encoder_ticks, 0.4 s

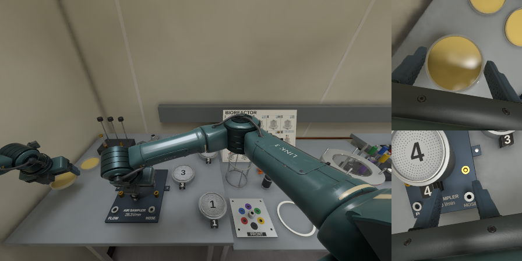R joints 83 6 -95 93 -120 92 108, 463 33 138, 37 -12 -92, -33 -94 -1, 45. L joints 88 44 -109 69 -100 49 39, 640 337 100, 42 4 -90, 10 -100 0, 86. Torso joints 485. Base. Camera 112 -30 572, 78 -28 -56, -34 -94 0
2988,2113,970,3109,687,3091,3281,45,3053,2547,805,2838,910,2610,2490,86,485,0,0,2048

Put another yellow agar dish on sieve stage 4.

2967,2281,927,3179,645,3007,3227,45,3153,2545,798,2995,881,2713,2631,82,484,0,0,2048
